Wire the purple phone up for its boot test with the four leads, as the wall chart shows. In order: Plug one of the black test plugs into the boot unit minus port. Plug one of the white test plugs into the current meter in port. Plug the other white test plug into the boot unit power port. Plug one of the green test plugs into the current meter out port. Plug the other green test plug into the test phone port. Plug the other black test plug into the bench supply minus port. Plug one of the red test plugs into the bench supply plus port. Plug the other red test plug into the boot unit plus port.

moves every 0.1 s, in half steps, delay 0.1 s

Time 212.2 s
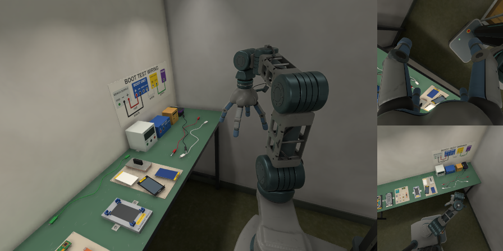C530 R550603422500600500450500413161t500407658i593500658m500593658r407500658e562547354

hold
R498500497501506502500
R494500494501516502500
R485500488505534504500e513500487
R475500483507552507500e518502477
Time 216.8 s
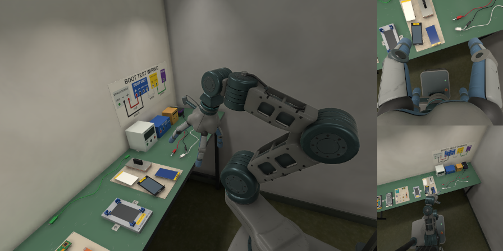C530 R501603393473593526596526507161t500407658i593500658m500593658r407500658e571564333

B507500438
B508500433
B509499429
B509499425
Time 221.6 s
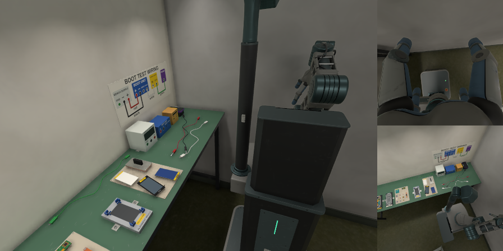C530 R654603482518593533530526408161t500407658i593500658m500593658r407500658e613564400

R499500503 B502501531
B502501537
R498500501500498500500 B503501542
B503501548
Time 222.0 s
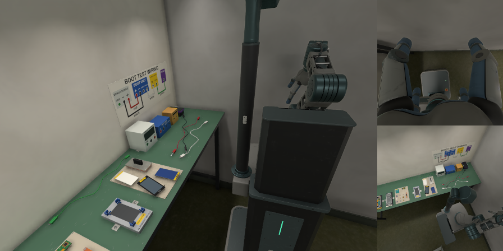C530 R648603489515593534538526411161t500407658i593500658m500593658r407500658e614564403

B504501554
B504501559
B504501564
B504501568
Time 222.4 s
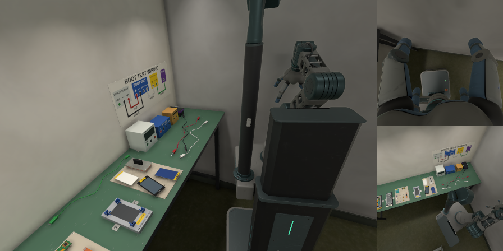C530 R631603500508593536554526420161t500407658i593500658m500593658r407500658e615564409

B505501572
R498500501 B505501575
B505501578
B505501580
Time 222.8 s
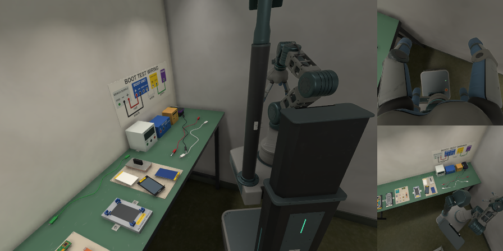C530 R609603509500593537571526434161t500407658i593500658m500593658r407500658e613564417

B505501582
B505501583
B505501584
B506501583
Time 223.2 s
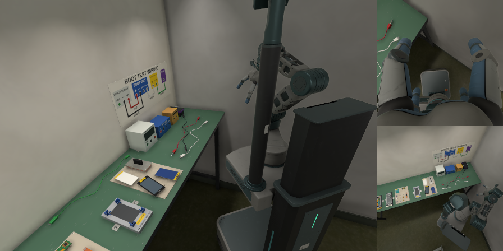C530 R586603512492593537583526451161t500407658i593500658m500593658r407500658e610564423

B506501583
B505501581
B504501579
B504501577
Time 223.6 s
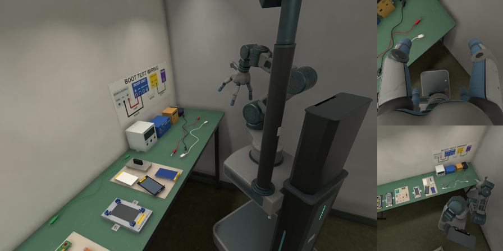C530 R559603510483593533593526474161t500407658i593500658m500593658r407500658e605564430

B505502575
B505502572
B504502567
B503502562
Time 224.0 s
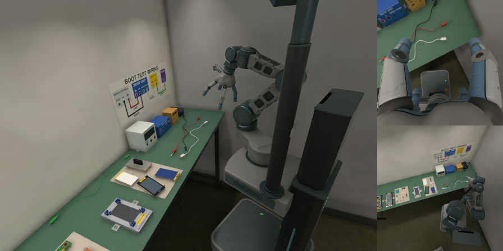C530 R534603502475593528596526498161t500407658i593500658m500593658r407500658e598564436

B503502558
B503502553
B503502547
B502502540
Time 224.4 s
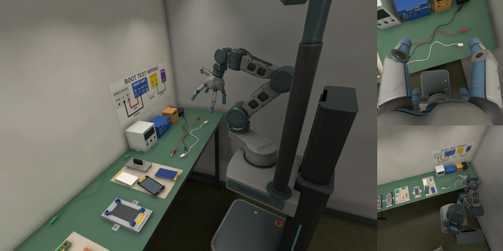C530 R520603493471593524596526513161t500407658i593500658m500593658r407500658e594564438

R501500502 B501502534
B501502528
B501502523
B500502516
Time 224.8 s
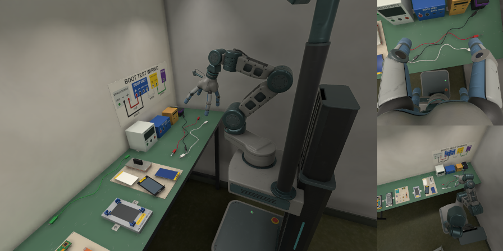C530 R511603486469593521594526523161t500407658i593500658m500593658r407500658e591564439

R503498501 B500502508
R503498501
hold
hold
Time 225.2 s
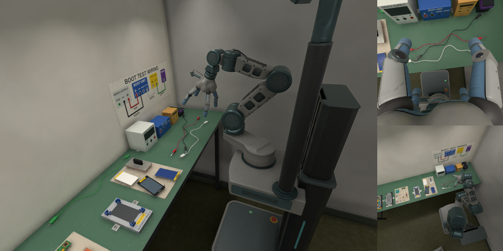C530 R509603484468593520593526526161t500407658i593500658m500593658r407500658e590564439

hold
Rt500483491i514500493m500500499r500500499 B500500500
Rt500476486i515500492m500484505r516500505
Rt500476484i515500491
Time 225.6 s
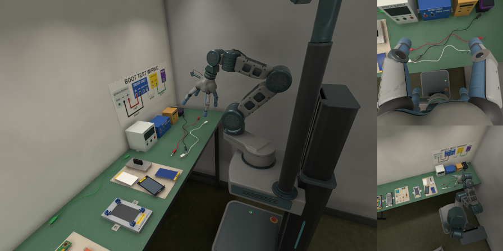C530 R509603484468593520593526526161t500398653i599500655m500593657r407500657e590564440

Rt500482486i515500491m500483505r517500505
Rt500489491i514500490m500483504r517500504
Ri514500490m500483503r517500503
Ri506500494m500483502r517500502
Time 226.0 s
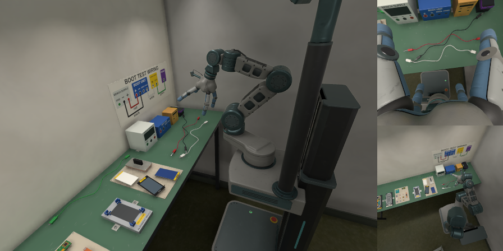C530 R509603484468593520593526526161t500376637i616500645m500574663r426500663e590564440

Ri505500495m500483501r517500501
Ri505500495m500483500r517500500
Ri504500496m500483499r517500499
Rm500483499r517500499
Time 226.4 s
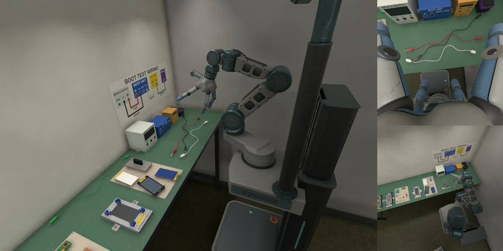C530 R509603484468593520593526526159t500374636i625500637m500551665r449500665e590564440

Rm500485498r515500498
Rm500488498r512500498
R497500507501500502500m500492498r508500498
R494500516500498504500m500494498r506500498
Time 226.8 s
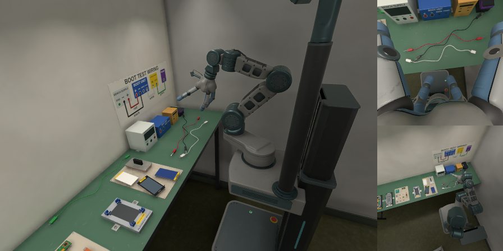C530 R509603484468593520593527526142t500374636i626500636m500535663r465500663e590564440

R487508532501498509500m500495498r505500498
R478520552501498513500m500496498r504500498e524456546
R468532565501496516500m500496498r504500498
R462542574500496519500m500497498r504500498
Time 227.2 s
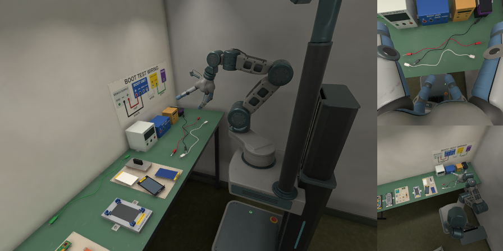C530 R505605493462590520591532528136t500374636i626500636m500529661r471500661e593555449

R460548582501496521500m500497497r503500497
R459550588501498521500m500497498r503500498
R459550588501498521500m500498498r502500498
R459552588501498521500
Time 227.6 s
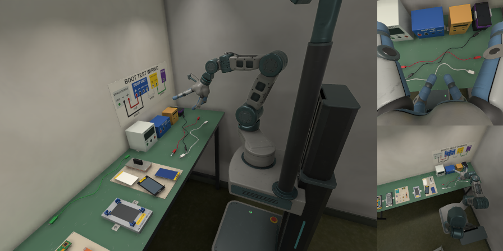C530 R496615509451585519585543530133t500374636i626500636m500525658r475500658e582548455

R460552587502498518500
R460552587502498518500
R459554585502498518500
R460554587503500519500
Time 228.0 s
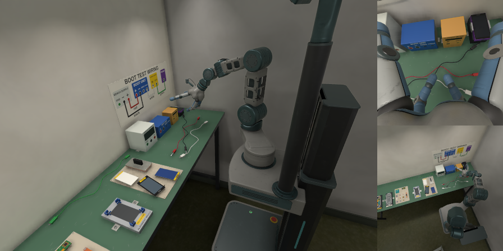C530 R487626527440578518579553531132t500374636i626500636m500524657r476500657e570547470

R460556587503500519500
R459556585500500519500
R461556584500500519500
R462558581502500518500
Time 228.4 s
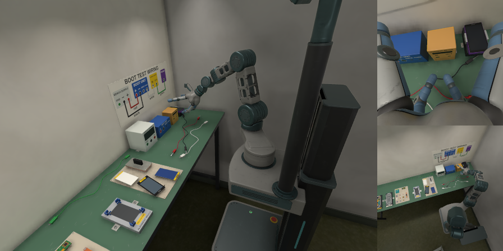C530 R480636542432571518573561532132t500374636i626500636m500524657r476500657e562552485

R468554570502500518500
R477544553501500513500
R486528535502500511500
R492514517
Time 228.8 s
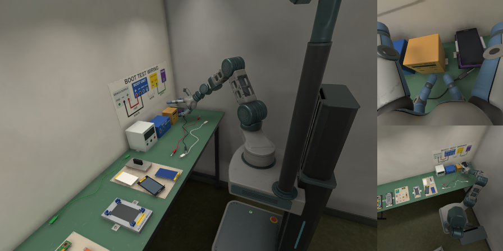C530 R473646557425564517565569532132t500374636i626500636m500524657r476500657e555562502

R497506507
R500502500
hold
hold
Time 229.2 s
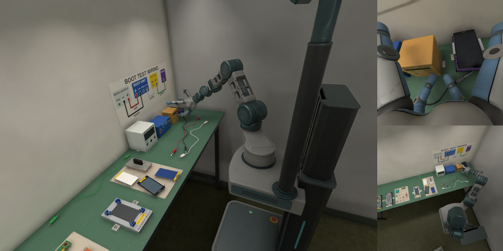C530 R472648559423561518564570533132t500374636i626500636m500524657r476500657e555565505

hold
R500500500498500501500
hold
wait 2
R499506498
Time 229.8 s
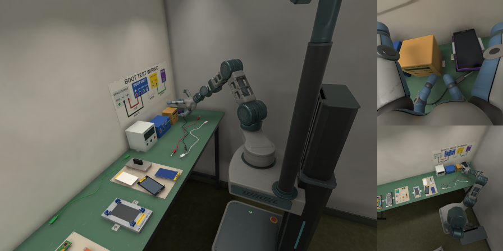C530 R472648559423561518563571532132t500374636i626500636m500524657r476500657e555565505

R500516500
R500530500503502501500
R504538500
R520530490
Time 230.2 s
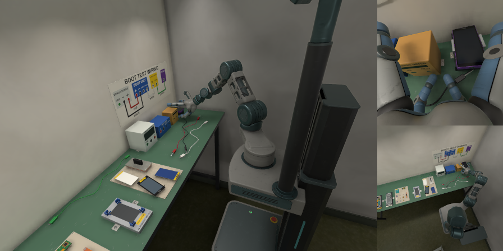C530 R472654559423561519563570532132t500374636i626500636m500524657r476500657e554567507

R541514486
R555504482
R556500481
R550492482e544488487
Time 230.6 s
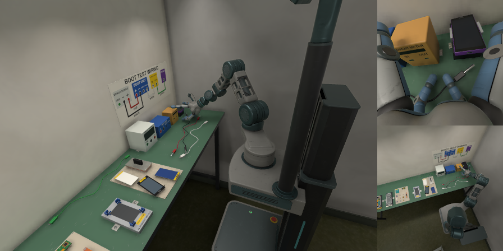C530 R482656555423561519563570533130t500374636i626500636m500522656r476500657e560565506

R541482486
R525470491
R505464497
R499474498
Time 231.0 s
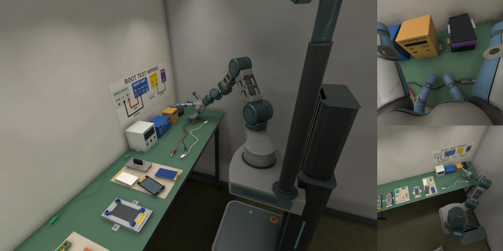C530 R487650553423561519563570532131t500374636i626500636m500524657r476500657e566561502

R500486500
hold
R498498501
hold
hold
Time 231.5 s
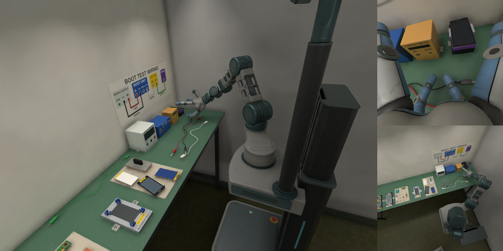C530 R487648553423561519563570532131t500374636i626500636m500524657r476500657e566561501

hold
R500496500500506500500
R502492499502512499500
R503490501503524498500
R505490504505534497500
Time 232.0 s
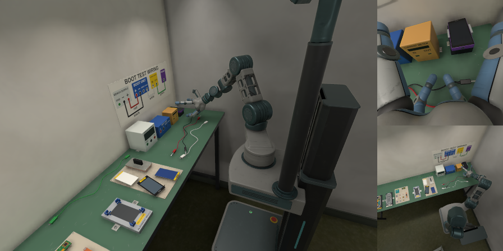C530 R488648554424561522565570530131t500374636i626500636m500524657r476500657e566559499

R506494506505544497500
R508496509506550494500
R508496512507554493500
R508498512507554493500
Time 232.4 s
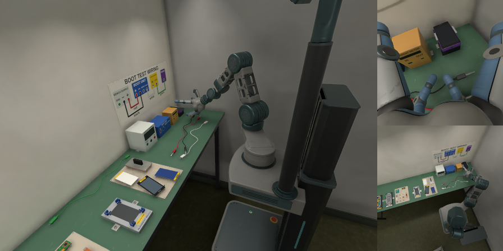C530 R490646556438562548573567509131t500374636i626500636m500524657r476500657e558552486

R506500510505554492500
R508500512505554492500
R509500514505554490500
R509502514505554490500
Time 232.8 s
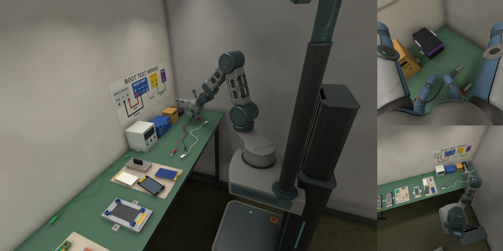C530 R491646558459562567575565486131t500374636i626500636m500524657r476500657e547550479

R506500513505548492500e403510478
R502502511503540493500e405512473
R503502508502536492500e404516468
R504506507500538493500e403524467
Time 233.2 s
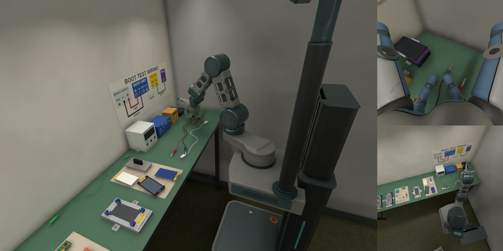C530 R494647562489562578569561461131t500374636i626500636m500524657r476500657e524553472

R505506508500540493500e406536467
R506508510500542493500e412550470
R508510512499546491500e417570477
R509512511499548491500e426582488
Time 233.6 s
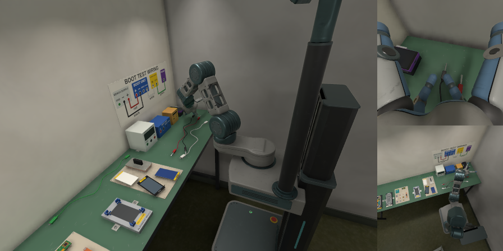C530 R495648564510562578560559446131t500374636i626500636m500524657r476500657e510559467

R506514506500540493500e443576496
R503512505500528496500e461558506
R502508503501516497500
R501506502
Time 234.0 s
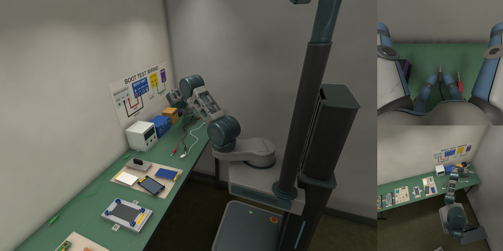C530 R497650565534562571544556430131t500374636i626500636m500524657r476500657e498574467

hold
R500500500500500500500
hold
hold
hold
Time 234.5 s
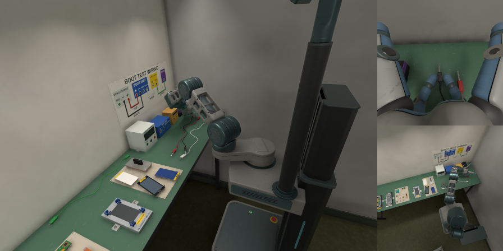C530 R497651565536562570543556429131t500374636i626500636m500524657r476500657e497575467

R500506500
R500514500
R499524498e493524497
R499530498e492532495
R499524498e494524499
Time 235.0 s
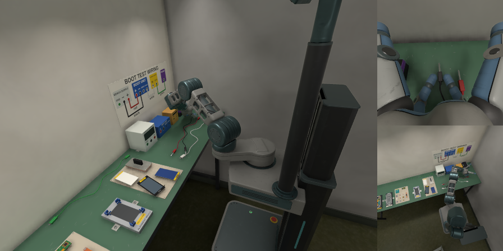C530 R497654565536562570543556429131t500374636i626500636m500524657r476500657e496579467

R501514502e498512501
hold
Rm500501501
Rm500502502r498500502
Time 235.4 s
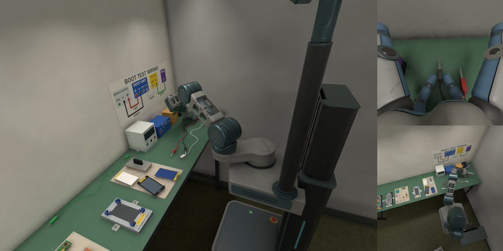C530 R496656565535562570543556429130t500374636i626500636m500523657r477500657e496580467

Rm500503503r497500502
Rm500504503r495500503
Rm500494500r506500500
Rm500494500
Rm500493500r506500500
Rm500493500r507500500
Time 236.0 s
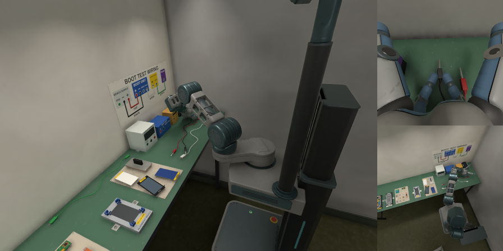C530 R496657565535562570543556429127t500374636i626500636m500520659r480500659e496580467

hold
Rm500492499r507500500
hold
hold
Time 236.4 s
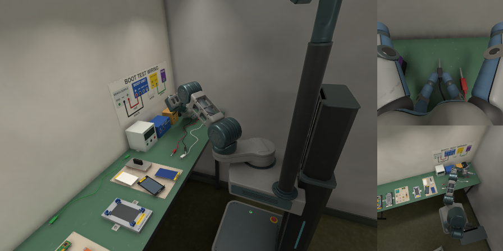C530 R496656565535562570543556429126t500374636i626500636m500519661r481500661e496580467

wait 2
R503496501
R503486501
R501470502
R500460500
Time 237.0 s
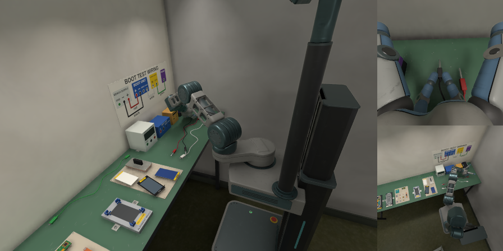C530 R497654565535562570543556429126t500374636i626500636m500519661r480500662e497578466

R500468500
R500484500
hold
R498498501
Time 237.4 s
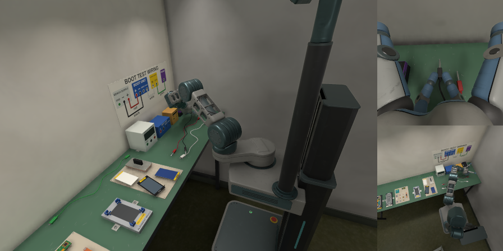C530 R497649565536562570543556429126t500374636i626500636m500519661r480500662e497576465

R500498500
hold
hold
Rm500485493r515500493
hold
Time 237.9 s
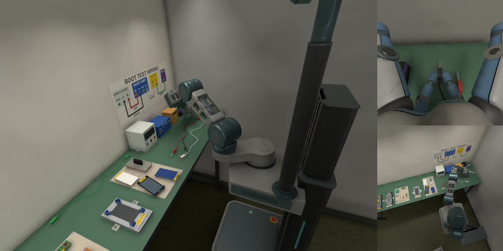C530 R497649565536562570543556429126t500374636i626500636m500519661r480500662e497576465

hold
Rr514500494
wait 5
R496496493500494500500
R492492484500486500500
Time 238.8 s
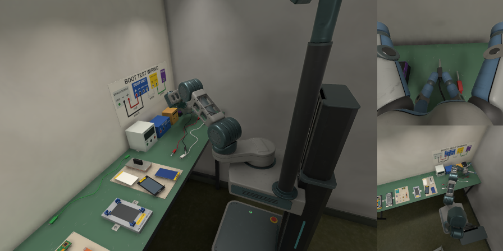C530 R497649565536562570543556429126t500374636i626500636m500518661r481500661e497576465

R485486465501472502500
R478484447501460502500
R475484431501450502500
R471486421501444502500
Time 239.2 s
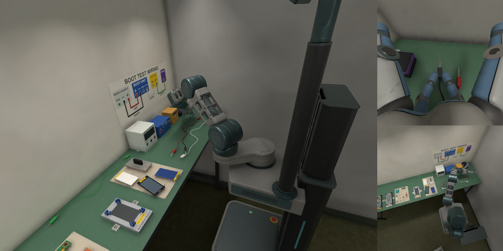C530 R493647559522561576556556439126t500374636i626500636m500518661r481500661e503569456

R468490416500444504500
R467492414499444506500
R467496414498442504500
R467498414499442503500
